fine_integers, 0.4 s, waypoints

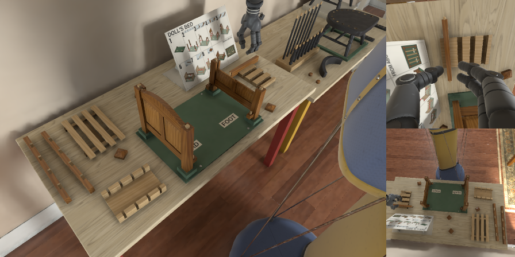R 557 -684 913, -4 3 -100, -86 51 5, 31, tips 0 -28 176, 15 26 178, -15 26 178. Base. Camera 317 528 1694, 26 -59 -77, -91 -42 2
55742,-68386,91336,15460,-27152,-745,3084,0,-2756,17641,1517,2557,17783,-1517,2600,17810,0,0,0

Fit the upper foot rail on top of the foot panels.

55532,-70144,84722,17197,-26066,-587,3103,0,-2715,17639,1517,2568,17777,-1517,2563,17803,-1,-3,0
